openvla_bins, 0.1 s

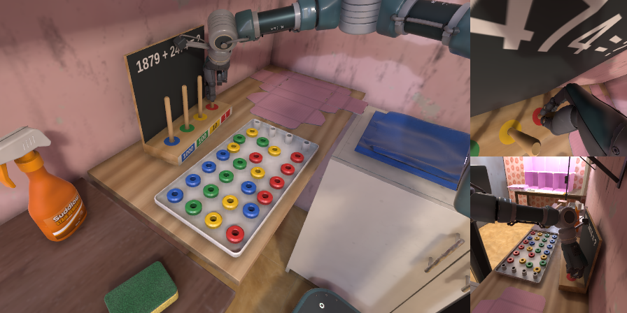R -74 -190 805, -2 85 53, -23 -52 82, 2, tips 15 35 125, 24 49 125, 6 55 125, -10 43 56, -22 42 51. Camera 457, 6 -76 -65

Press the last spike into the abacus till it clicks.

128 130 129 128 128 128 0 128 128 128 128 128 128 128 128 128 128 128 128 128 128 128
